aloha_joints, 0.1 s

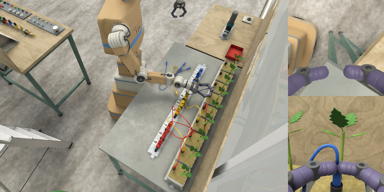R joints 25 9 -16 65 21 -1 105, 660 -339 987, 98 -17 2, -17 -99 0, 0, tips 0 -6 130, 0 9 132. L joints 125 47 -123 118 -72 13 -3, 360 331 1034, 7 0 -100, 94 34 6, 18, tips 0 18 130, 0 -17 131. Torso joints 561. Base. Camera 339 -1115 2083, -10 51 -85, 98 19 0
[2.178, 0.829, -2.143, 2.056, -1.263, 0.234, -0.060, 0.14, 0.000, 0.018, 0.130, 0.000, -0.017, 0.131, 0.430, 0.156, -0.279, 1.129, 0.363, -0.012, 1.835, 0.00, 0.000, -0.006, 0.130, 0.000, 0.009, 0.132, 0.561, 0.000, 0.000, 0.000]

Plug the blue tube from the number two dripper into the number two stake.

[2.183, 0.834, -2.143, 2.061, -1.265, 0.234, -0.060, 0.14, 0.000, 0.018, 0.130, 0.000, -0.017, 0.131, 0.420, 0.160, -0.279, 1.164, 0.363, -0.042, 1.823, 0.00, 0.000, 0.019, 0.105, 0.000, -0.029, 0.090, 0.560, 0.000, 0.000, 0.000]
